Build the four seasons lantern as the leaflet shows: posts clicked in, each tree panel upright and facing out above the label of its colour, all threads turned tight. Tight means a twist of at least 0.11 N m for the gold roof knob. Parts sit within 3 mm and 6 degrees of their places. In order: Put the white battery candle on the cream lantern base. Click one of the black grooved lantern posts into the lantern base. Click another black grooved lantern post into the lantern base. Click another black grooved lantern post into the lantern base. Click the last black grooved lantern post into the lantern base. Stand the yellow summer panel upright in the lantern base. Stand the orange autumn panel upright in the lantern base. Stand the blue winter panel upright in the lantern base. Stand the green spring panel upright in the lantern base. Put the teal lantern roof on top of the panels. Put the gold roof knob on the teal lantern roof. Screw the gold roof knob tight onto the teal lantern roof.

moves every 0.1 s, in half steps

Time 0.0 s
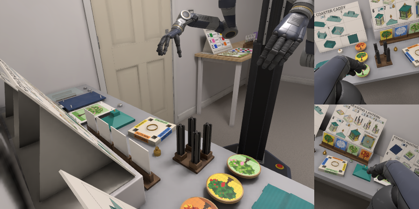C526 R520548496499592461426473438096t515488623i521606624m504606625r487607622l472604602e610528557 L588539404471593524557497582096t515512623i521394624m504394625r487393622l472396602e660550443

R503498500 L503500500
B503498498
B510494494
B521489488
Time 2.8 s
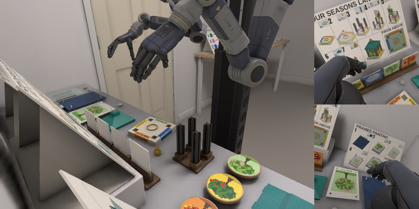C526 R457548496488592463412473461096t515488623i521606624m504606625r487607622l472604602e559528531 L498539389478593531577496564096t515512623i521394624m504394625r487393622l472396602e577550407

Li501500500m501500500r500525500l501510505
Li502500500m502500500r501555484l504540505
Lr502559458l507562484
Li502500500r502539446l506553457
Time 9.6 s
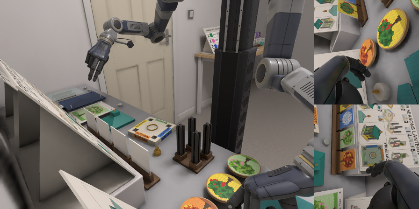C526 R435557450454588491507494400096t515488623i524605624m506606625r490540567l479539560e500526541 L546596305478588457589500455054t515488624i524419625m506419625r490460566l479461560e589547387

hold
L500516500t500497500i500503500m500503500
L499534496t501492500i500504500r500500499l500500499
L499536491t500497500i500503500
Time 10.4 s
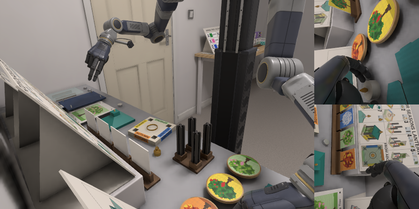C526 R435557450454588491507494400096t515488623i524605624m506606625r490540567l479539560e500526541 L546604303478588457589500455046t515483624i524422625m506422625r490460566l478461559e589546384

hold
Rt500504501i500493501m500496500 Lt500496500i500504500m500504500
Rt500512501i500485501m500488500 L501500502t500495500i500505500m500505500
Rt500511501i500486501m500488500 L501502502t500495500i500505500m500505500
Rt500513500i500489500m500488500 Lt500496500i500505500m500505500
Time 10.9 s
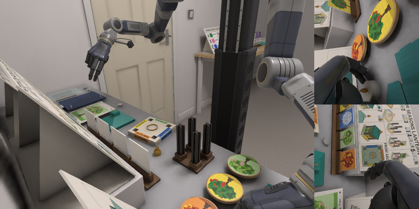C526 R435557450454588491507494400081t515498624i524592626m506596625r490540567l479539560e500526541 L546605304478588457589500455039t515480624i524426625m506426625r490460566l478461559e589546384

Rt500512500i500489500m500488500 Lt500496500i500505500m500505500
Rt500513500i500489500m500488500 Lt500496500i500505500m500505500
Rt500513500i500489500m500488500 Lt500501500i500505500m501500500
Rt500511500i500488500m501488500 Lt500496499i500502499m500502499r500500499
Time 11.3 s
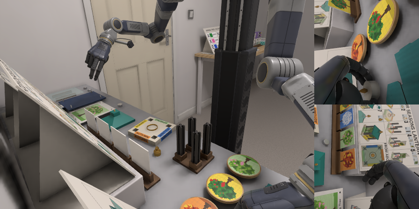C526 R435557450454588491507494400053t515512624i524579626m506582625r490540567l479539560e500526541 L546605304478588457589500455034t515479625i524430626m506430626r490460566l478461559e589546384

Rt500510500i500488500m501488500 Lt501488497i499504498m500504498r500500497l501499498
Rt500509500i500494500m500488500 Lt501481495i499506498m499508497
Rt500509500i500494500m500495500 L500496500t501487497i499505499m500505498r500500497l501499497
Rt500503500m500495500 L500476500t500489498r500500497
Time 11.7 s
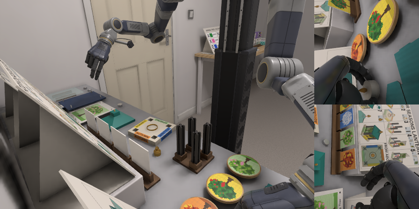C526 R435557450454588491507494400030t515524624i524568626m506568625r490540567l479539560e500526541 L546605304478588457589500455031t516476624i524430625m506430625r490460563l479460557e589546384

Rt500503500m500497500 L501452502l500500498
Ri500498499m500498499r500500499 L501426502r500500497l500500498
Rt500508498i499496498m500496498r500501498l500500498 L501406502
Rt500502500i500499500m500499500r500500499l500500499 L501396502503500500500t501488498i499506499m500506499r500500497l500499498
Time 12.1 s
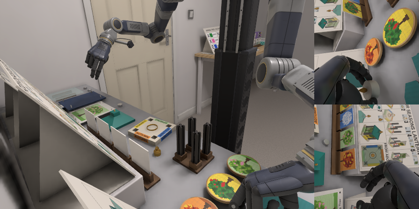C526 R435557450454588491507494400022t515528624i524564625m506565624r490540566l479539560e500526541 L546589304478587457589500455032t515477624i524430625m506430625r491460560l479460554e589547385

Rt500506499i500498500m500497500r500500499l500500499 L499396506t501486497i499507499m500507498l500499498e487492485
Rt501509498i500496499m500495499r500500497l500500497 L489404525502500499500t501485497i499508499m500508498r500499498l500499498
Rt500498500i500502500m500501500r500500501l500500501 L476420549502500499500t501484496i499508498r499499498l500499498
Rm500503501 L467452573
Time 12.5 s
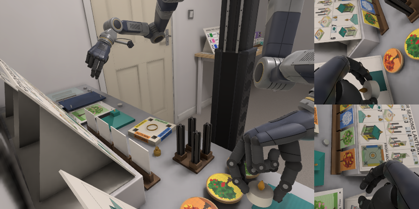C526 R435557450454588491507494400011t516535623i524561624m506561624r490540564l479539557e500526541 L543569309479588458589500455031t515476624i523430625m507430625r490459558l479459552e587547386

Rr500500502l500500502 L461482590503500500500r499499499
Rr500500501 L459498596
R503498500 L457502598502500499500t501487497i499506499m499507498r500498499
L457504598t501489498i500505499m499505498
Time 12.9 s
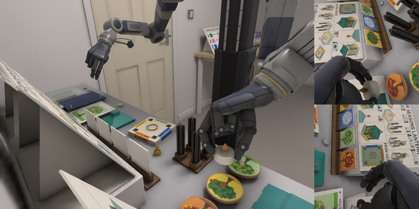C526 R435557450454588491507494400022t515528624i524565625m506565625r490540566l479539559e500526541 L534566330480589459589500455031t515476624i523430625m506430625r490458557l478458551e590552400

L457506598
L459504596503502500500
L459504596
L457504595503500500500
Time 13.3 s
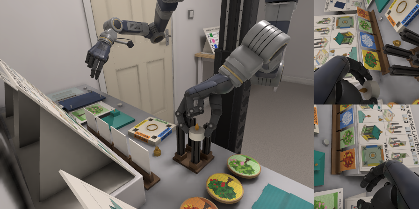C526 R435557450454588491507494400022t515528624i524565625m506565625r490540566l479539559e500526541 L524568352480589460589500455031t515477624i524430625m506430625r490457556l478458551e597553412

L457504595
L459502596
L457502598
L459504596502500499500
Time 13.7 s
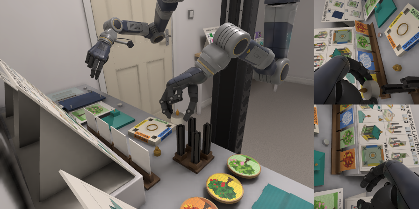C526 R435557450454588491507494400022t515528624i524565625m506565625r490540566l479539559e500526541 L514568373480590460589500455031t515477624i524430625m506430625r490457556l478458551e603553417

L459504596
L459504596503500500500
L459504596
L457504595
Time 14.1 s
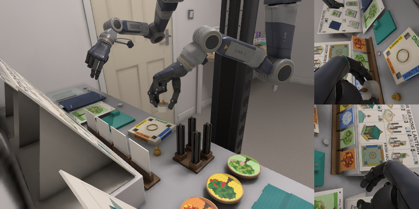C526 R435557450454588491507494400022t515528624i524565625m506565625r490540566l479539559e500526541 L505570395481590462589500455031t515477624i524430625m506430625r490457556l478458551e604553416

L459510594503502500500
L465534582
L472560567i499506499
L485582541503500500500t500486497i499507499m500506499
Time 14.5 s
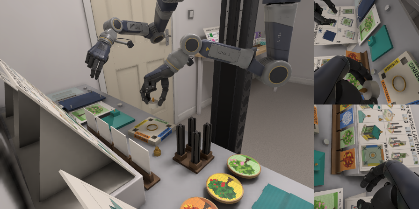C526 R435557450454588491507494400022t515528624i524565625m506565625r490540566l479539559e500526541 L496577413481591463589500455031t515477624i524430625m506430625r490457556l478458551e601554413

L496592515t500485496i499508498m500507498
L502580503t501484496m500508498
L504556499t501483496i499510498m500510497
L503528498
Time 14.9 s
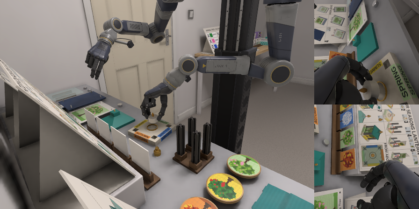C526 R435557450454588491507494400022t515528624i524565625m506565625r490540566l479539559e500526541 L496594416481591464589500455031t515476624i524431625m506430625r490457556l478458551e604553414

Lt501488498i499507499m500507499
Lm500506498
hold
Li499506498
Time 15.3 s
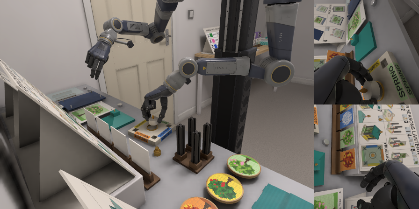C526 R435557450454588491507494400022t515528624i524565625m506565625r490540566l479539559e500526541 L496595415481591464589500455031t515477625i524431626m506431625r490457556l478458551e604553414

L503500500
hold
R504498499
hold
hold
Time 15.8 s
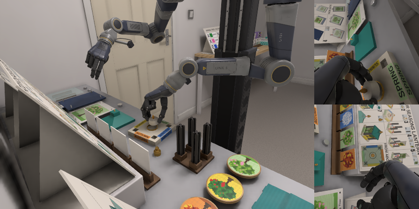C526 R435557450454588491507494400022t515528624i524565625m506565625r490540566l479539559e500526541 L496595415481591464589500455031t515477625i524431625m506431625r490457556l478458551e604553414

hold
L499502496499500498500
L495506494498500497500
L493508493495500496500
L494508495
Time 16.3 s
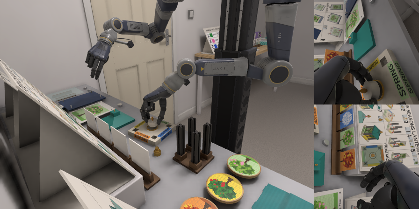C526 R435557450454588491507494400022t515528624i524565625m506565625r490540566l479539559e500526541 L494597414483591462589497455031t515477625i524431625m506431625r490457556l478458551e602553413

L498510497499500498500t502486497
L502510499
L503510500
L503510500
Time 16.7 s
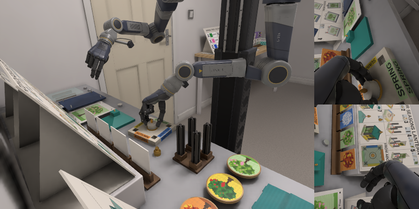C526 R435557450454588491507494400022t515528624i524565625m506565625r490540566l479539559e500526541 L494599414484591461589496455031t515477625i524431625m506431625r490457556l478458551e601554413

hold
Lt502485496i499506499m500507498
Lt502483496i499507499
Lt502481495i499508498m500508497
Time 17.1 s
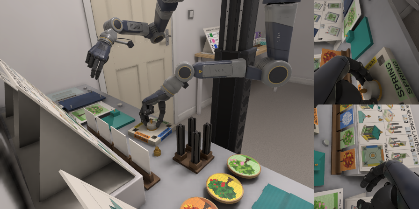C526 R435557450454588491507494400022t515528624i524565625m506565625r490540566l479539559e500526541 L494599414484591461589497455031t515477624i524431625m506431625r490457556l478458551e601554413

Lt501486497i499506499m500506498
L504500499t500495499i500502499m500502499
L504498499t500501500i500499500m500499500
Lt500503500i500498500m500498500
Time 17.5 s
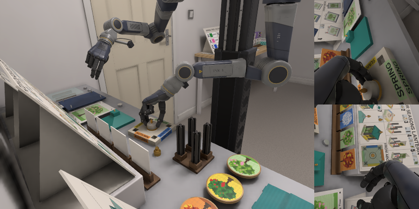C526 R435557450454588491507494400022t515528624i524565625m506565625r490540566l479539559e500526541 L494599414484591461589497455033t515478624i524430625m506430625r490457556l478458551e601554413

L503496500t500503500i500497500m500497500
L503484500t500504500i500496500m500496500
L502470499t500507500i500492500m500493500r500500503l500501501
L502458499t500505500m500494500r500501504l501502505
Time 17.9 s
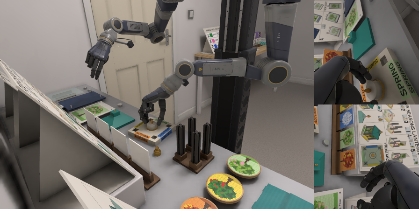C526 R435557450454588491507494400022t515528624i524565625m506565625r490540566l479539559e500526541 L494596414484591461589496455042t515483624i524425625m506425625r490458557l478459551e601554413

L503450500r500502507l500501504
L503454500r500501504l500501503
L503464500r500499503l500500502
L502480499r500500502
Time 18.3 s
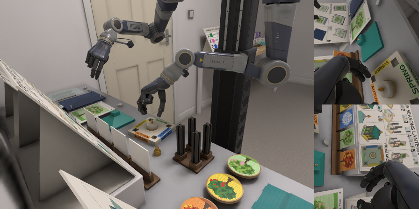C526 R435557450454588491507494400022t515528624i524565625m506565625r490540566l479539559e500526541 L494587414484591461589497455049t515486624i524421625m506421625r490459563l478460556e600554412

Lr500500502l500500502
L503498500
Lr500500502l500500502
hold
Lr500501501l501500501
Lt500501500i500498501
Lt500506501i498492502m499509497
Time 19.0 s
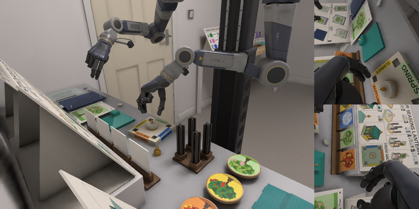C526 R435557450454588491507494400022t515528624i524565625m506565625r490540566l479539559e500526541 L494586414484591461589496455050t515486624i524420625m506421625r490460566l479460559e599554412

Lt500516501i495483501m499526481
Lt500522499i494479499m499533462
Lt500520498i494482497m501524457l500501501
Li498490498m500510470
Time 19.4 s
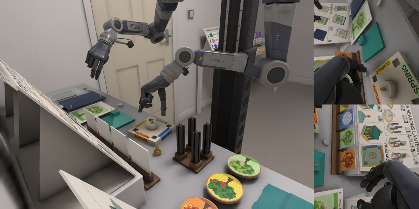C526 R435557450454588491507494400022t515528624i524565625m506565625r490540566l479539559e500526541 L494586414484591461589496455066t515507624i518398625m505455589r490460566l479461559e599554412

Li497496499m501501487
Lm500500495
hold
L502498499t500494502i499502501
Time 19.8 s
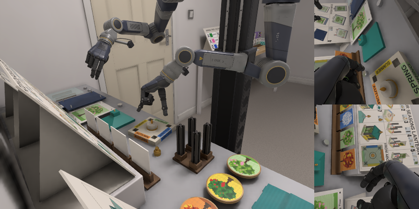C526 R435557450454588491507494400022t515528624i524565625m506565625r490540566l479539559e500526541 L494586414484591461589496455071t515512623i515395624m506456575r490460566l479461560e599554412

L508486494498502501500t500485501i500509501
L518472487498506501500t500485501i500512501
L539468469498512501500t500489500i500514501
L561468451500514503500t500491499i500512500
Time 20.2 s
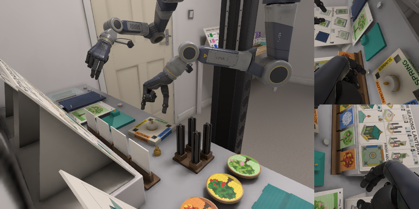C526 R435557450454588491507494400022t515528624i524565625m506565625r490540566l479539559e500526541 L498581410481590461587497450049t515497625i515408625m506456575r490460566l479461560e603553414

L574468442500516503500t500488500i500512500
L574468439500516503500t500487500i500511500
L574468439500516503500t500488500i500512500
L574468439498518501500t500491500i500511500
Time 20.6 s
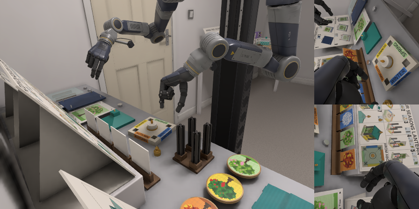C526 R435557450454588491507494400022t515528624i524565625m506565625r490540566l479539559e500526541 L513574397474589464580499440029t515483625i515422626m506456574r490460566l479461560e613552422

L574468439497518502500t500499500i500504500
L571472441500516503500i500502500
L558486454500514503500t500501500i500502500
L537504469498510501500t501493499i501509499m500500499r500500499l500500499
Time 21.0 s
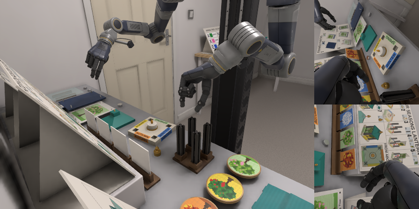C526 R435557450454588491507494400022t515528624i524565625m506565625r490540566l479539559e500526541 L527568385467588466572500431024t515481625i515428626m506456574r490460566l479461560e614551427

L518510484500506500500t500495500i500502500m501500500r500500501l501500500
Lt500493499i500506499m500500499r500500499l500500499
Lt499500500i499497500m500500501r500500501l501500500
L503500500t500501500
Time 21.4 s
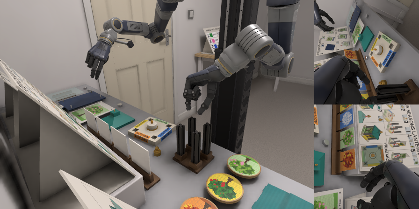C526 R435557450454588491507494400022t515528624i524565625m506565625r490540566l479539559e500526541 L529570383466588467570500429015t515475624i515433625m506456574r490460566l479461559e613551427

Lt500500501i500499500l500500501
L502510499t500497500i500504500m500500499r500500499l500499500
L499522498499498498500t500499500i500501500m500500499r500499500
L496530498t500499500r499500500
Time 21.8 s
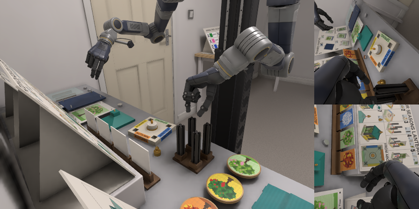C526 R435557450454588491507494400022t515528624i524565625m506565625r490540566l479539559e500526541 L529572382467588466571500429014t515474624i515433625m506456574r490460566l479461559e614551428

L496532495i500499500m500500501r500500501
L498528497l500501500
L499522496
L500514497
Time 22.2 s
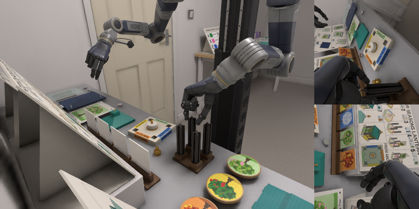C526 R435557450454588491507494400022t515528624i524565625m506565625r490540566l479539559e500526541 L528579382467588466571499429015t515474624i515432625m506456574r490460567l479461559e614551428

L502504499498500501500
hold
hold
L503500500t500497500i500502500
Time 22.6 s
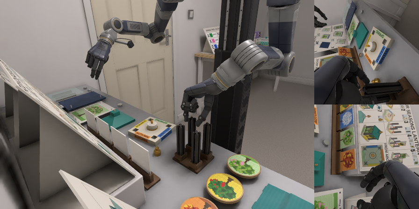C526 R435557450454588491507494400022t515528624i524565625m506565625r490540566l479539559e500526541 L528579381467588466571499429015t515474624i515432625m506456574r490460567l479461559e614551428

L502502499t500495500i500504500
Lt500495500
Lt500495500i500504500
Lt500495500i500504500
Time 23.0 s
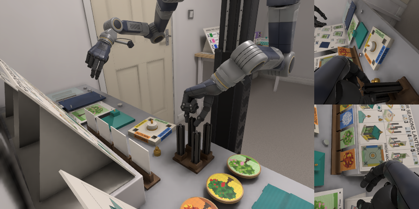C526 R435557450454588491507494400022t515528624i524565625m506565625r490540566l479539559e500526541 L528580381467588466571499429007t515468625i516436625m506456574r490460567l479461559e614551428

Lt500496500i500504500
Lt500499500i500501500r500500499
L503496500t501495498i501506498m500500499
L503482500t501490496i501510496m500500497r500500497l501500498
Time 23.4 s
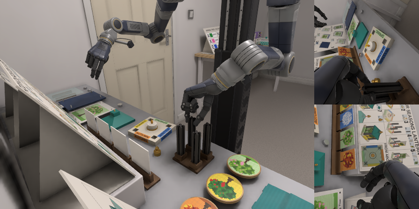C526 R435557450454588491507494400022t515528624i524565625m506565625r490540566l479539559e500526541 L528579381467588466571499429005t515467624i516438625m506456574r490460566l479461559e614551428

L501466504t501487496i502512496r500500497
L486460525500498500500m500500497r500500497l501499497
L468462548500496500500m500500497r500500497
L454474563500494500500m500500497r500500497l501500497
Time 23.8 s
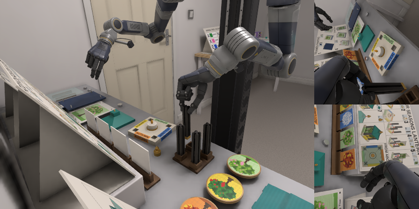C526 R435557450454588491507494400022t515528624i524565625m506565625r490540566l479539559e500526541 L523571388468588465572499431004t515466624i516438625m506456570r490460562l479460556e614551426

L448486572500494500500m500500497r500500497l500500498
L446492576500496500500
L444494577501496502500m500500497r500500497l500500498
L444494577501494502500
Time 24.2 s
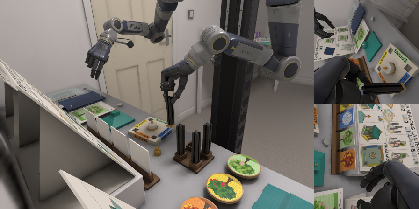C526 R435557450454588491507494400022t515528624i524565625m506565625r490540566l479539559e500526541 L510570405470588464575499434004t515466624i516438625m506456567r491460559l479461553e612552421

L445492574501494502500m500500497r500499498l500499498
L445492574500496500500
L446494576500496500500m500500497r499499499l500499499
L449500573503494500500
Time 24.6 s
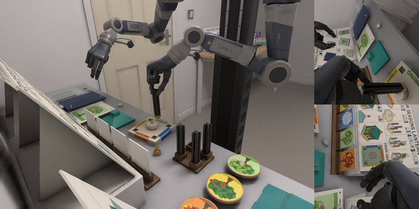C526 R435557450454588491507494400022t515528624i524565625m506565625r490540566l479539559e500526541 L498568422472588463577498437004t515466624i516438625m507456564r490459557l479460552e601554413

L454508566503494500500m500499498r499499499l500499499
L470520544501496502500
L490528520
L499520506501498502500r500498499
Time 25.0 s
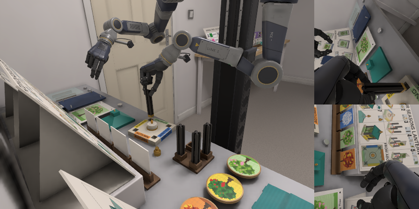C526 R435557450454588491507494400022t515528624i524565625m506565625r490540566l479539559e500526541 L492573430473589462579498439004t515466624i516438625m507455562r490458557l478459551e594553411

hold
L503500500500500500500
hold
L503500500
